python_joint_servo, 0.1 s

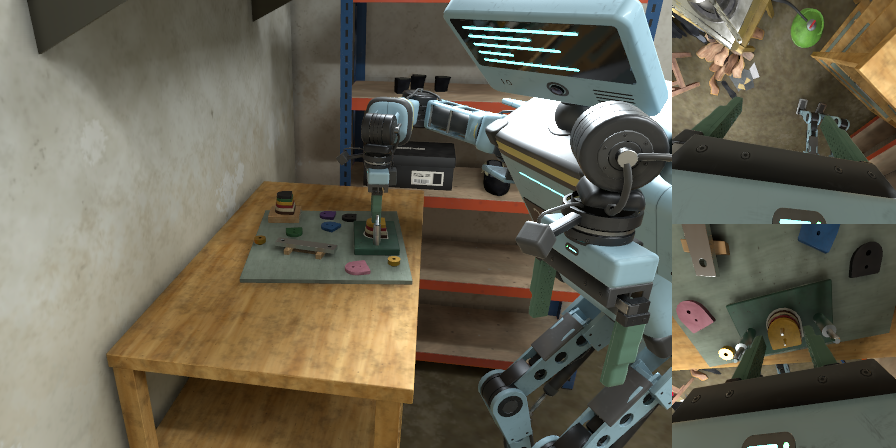R joints 134 72 -96 129 -85 91 -108, 401 -319 86, 1 0 -100, -27 -96 0, 54. L joints 15 116 34 106 118 -95 29, 429 418 244, 0 0 -100, 0 -100 0, 110. Torso joints 329. Base. Camera 786 801 575, -23 -89 -40, -97 25 0
right.servo_j([2.331, 1.257, -1.679, 2.249, -1.481, 1.593, -1.880])
right.gripper.move(0.054)
left.servo_j([0.255, 2.029, 0.589, 1.854, 2.058, -1.666, 0.512])
left.gripper.move(0.110)
torso.move(0.329)
base.move(0.000, 0.000, 0.000)

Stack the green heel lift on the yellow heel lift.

right.servo_j([2.349, 1.233, -1.652, 2.173, -1.449, 1.632, -1.941])
right.gripper.move(0.057)
left.servo_j([0.254, 2.030, 0.589, 1.853, 2.059, -1.666, 0.511])
